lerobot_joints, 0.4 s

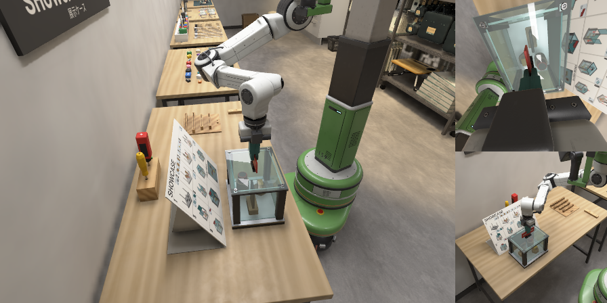R joints 17 66 -98 122 65 -97 36, 667 283 232, 0 0 -100, 94 -35 0, 3. Torso joints 590. Base. Camera 1031 871 768, -33 -73 -60, -90 44 -4
{"j1.pos": 16.5, "j2.pos": 65.7, "j3.pos": -97.8, "j4.pos": 122.3, "j5.pos": 65.5, "j6.pos": -96.6, "j7.pos": 36.4, "grip.pos": 3, "t1.pos": 589.8, "forward.pos": 0.0, "left.pos": 0.0, "turn_left.pos": 0.0}

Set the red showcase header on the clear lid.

{"j1.pos": 16.5, "j2.pos": 65.5, "j3.pos": -97.8, "j4.pos": 122.3, "j5.pos": 65.3, "j6.pos": -96.7, "j7.pos": 36.4, "grip.pos": 0, "t1.pos": 589.3, "forward.pos": 0.1, "left.pos": 0.0, "turn_left.pos": 0.0}
